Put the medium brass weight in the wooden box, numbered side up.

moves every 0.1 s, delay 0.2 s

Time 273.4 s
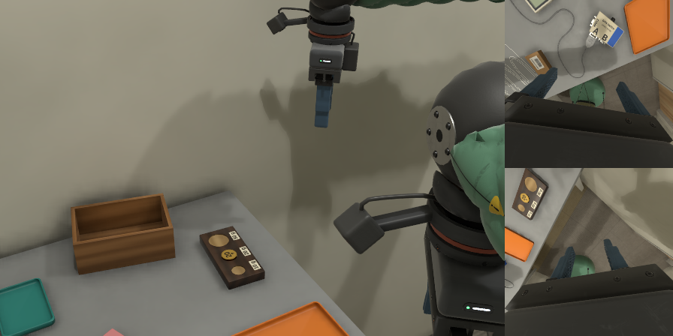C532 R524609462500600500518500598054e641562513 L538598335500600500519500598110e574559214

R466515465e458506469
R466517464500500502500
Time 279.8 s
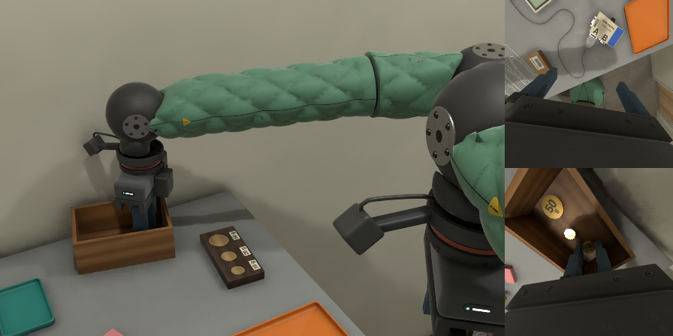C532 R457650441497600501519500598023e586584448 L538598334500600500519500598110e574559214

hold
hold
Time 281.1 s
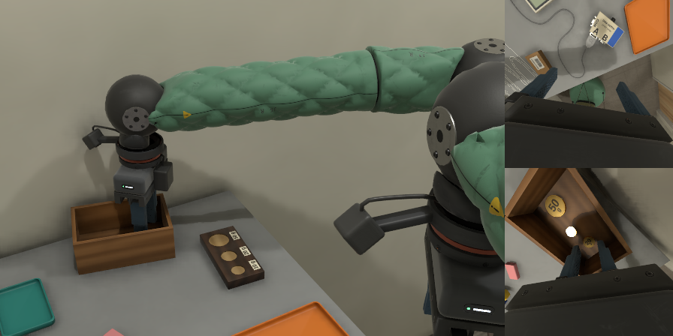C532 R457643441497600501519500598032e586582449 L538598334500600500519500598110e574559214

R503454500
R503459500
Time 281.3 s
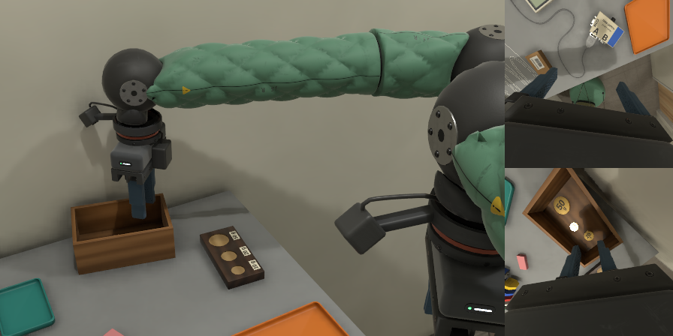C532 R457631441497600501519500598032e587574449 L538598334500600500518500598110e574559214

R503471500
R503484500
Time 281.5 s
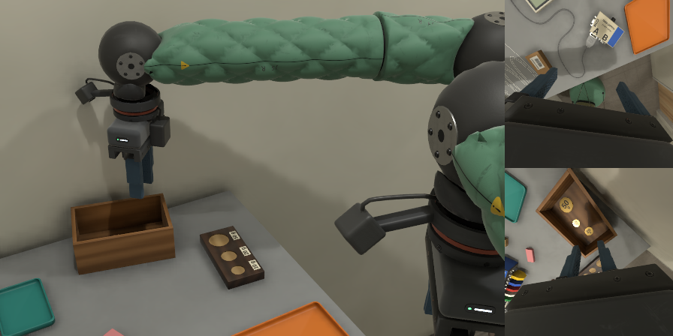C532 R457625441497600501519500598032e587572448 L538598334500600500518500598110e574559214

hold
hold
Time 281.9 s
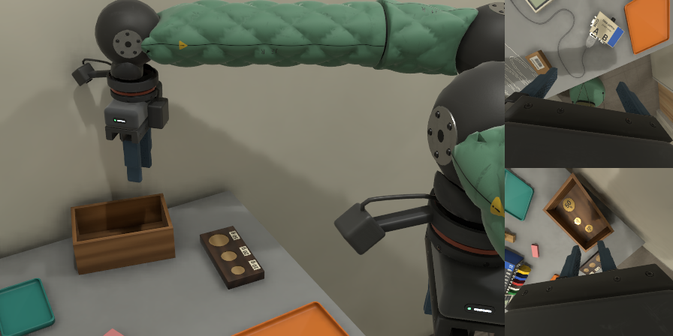C532 R457619441497600501519500598032e586568447 L538598334500600500519500598110e574559214

hold
hold
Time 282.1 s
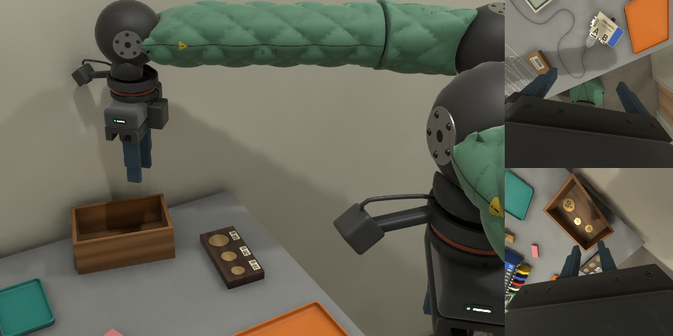C532 R457619441497600501519500598032e586568447 L538598334500600500519500598110e574559214

hold
hold
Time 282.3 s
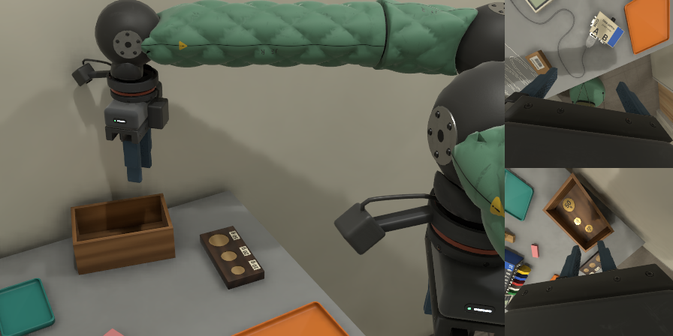C532 R457619441497600501519500598032e586568447 L538598334500600500519500598110e574559214

hold
hold
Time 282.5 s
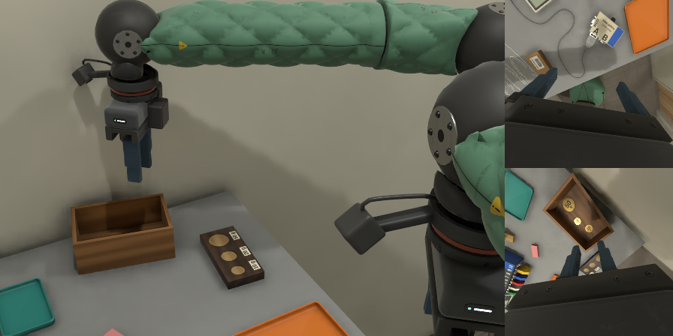C532 R457619441497600501519500598032e586568447 L538598334500600500518500598110e574559214

hold
hold
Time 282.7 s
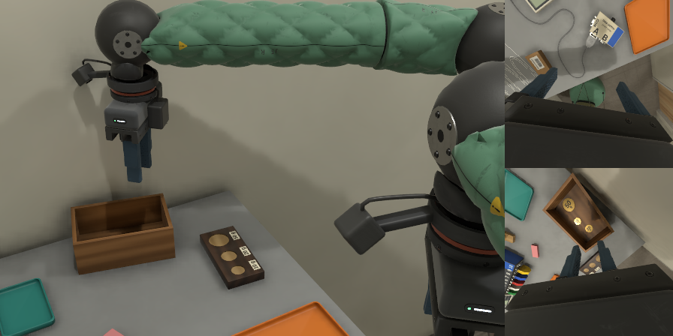C532 R457619441497600501519500598032e586568447 L538598334500600500518500598110e574559214

done
